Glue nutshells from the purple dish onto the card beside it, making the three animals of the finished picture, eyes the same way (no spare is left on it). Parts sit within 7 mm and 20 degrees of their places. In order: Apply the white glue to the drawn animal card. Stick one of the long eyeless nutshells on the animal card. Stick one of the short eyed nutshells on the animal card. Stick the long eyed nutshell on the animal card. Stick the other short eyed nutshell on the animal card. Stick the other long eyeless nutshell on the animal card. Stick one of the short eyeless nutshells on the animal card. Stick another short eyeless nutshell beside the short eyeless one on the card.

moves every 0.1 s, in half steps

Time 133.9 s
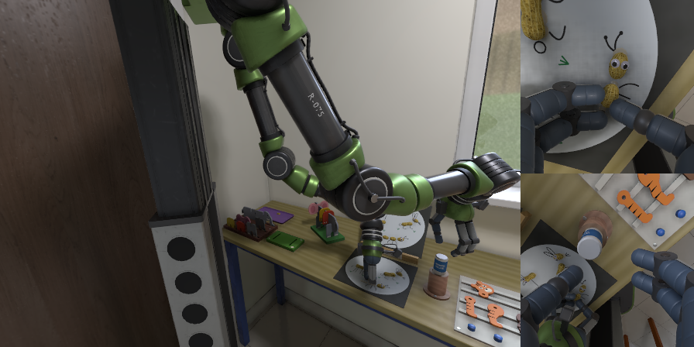C517 R622607393500600500512500401044t500469646i512530647m488530647e540544355 L577650412498600497464497407002t500511630i512489631m488494630e512552450

hold
hold
L498506500
L496510498
L496512498
hold
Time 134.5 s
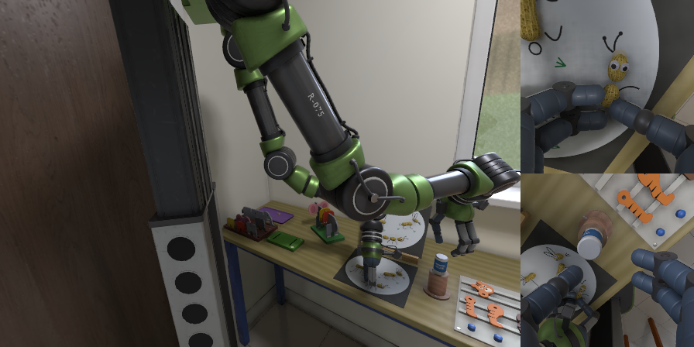C517 R622607393500600500512500401044t500469646i512530647m488530647e540544355 L577652412499600497464497407002t500511630i512489631m488494630e512552450

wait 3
L498498500t500498499i500503499
Lt500501500i500501500
Lt500502500i500498500m500498500
L498496500t500503500i500497500m500497500
L498486500t500504500i500495500m500495500
L498470504t500506500i500495500m500493501
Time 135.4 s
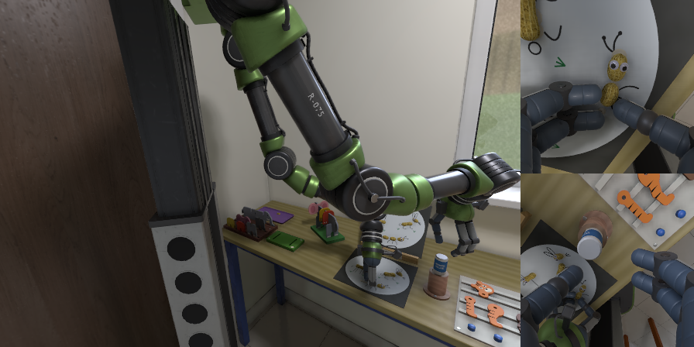C517 R622607393500600500512500401044t500469646i512530647m488530647e540544355 L577651411499600497464497407009t500514630i512486632m488490630e512552450

L491442517t500504500m500493501
L481414537t500502499i500498499
L470384562i500500499
L460364583
L451352601500500500500
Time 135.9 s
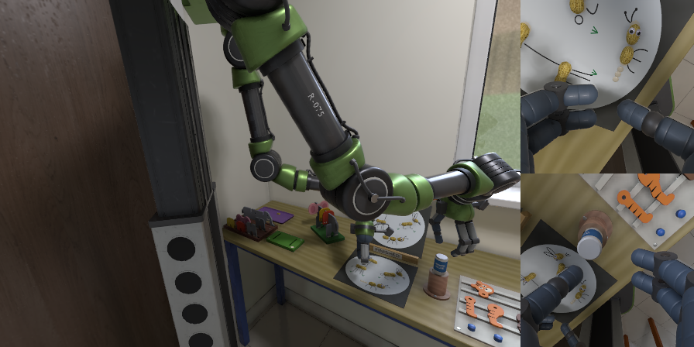C517 R622607393500600500512500401044t500469646i512530647m488530647e540544355 L573633421499600497465496407016t500517629i512484631m488484631e500554453

L446352612
L439364626500496500500
L434380638502488500500
L427404651502462502500
L422428661502432502500
